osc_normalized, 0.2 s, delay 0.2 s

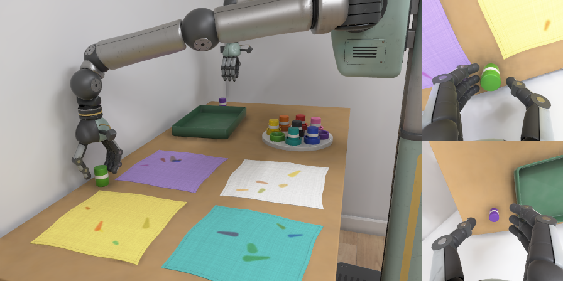R 638 -389 161, 0 -1 -100, 0 100 -1, 61, tips 0 -40 145, 23 39 147, 0 38 147, -23 38 147. L 669 482 46, 0 0 -100, 34 94 0, 49, tips 0 35 145, 23 -32 147, 0 -32 147, -23 -32 147. Base. Camera -30 1188 443, 42 -84 -33, -90 -44 -4

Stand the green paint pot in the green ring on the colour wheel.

[0.000, 0.000, 0.000, 0.000, 0.000, 0.000, 0.03, 0.000, 0.000, 0.000, 0.000, 0.000, 0.000, 0.000, 0.000, 0.000, 0.000, 0.000, 0.000, 0.000, 0.000, 0.000, 0.000, 0.000, 0.000, 0.71, 0.000, -0.011, -0.012, 0.000, -0.014, -0.006, 0.000, -0.003, -0.006, 0.000, -0.008, -0.006, 0.000, 0.000, 0.000]
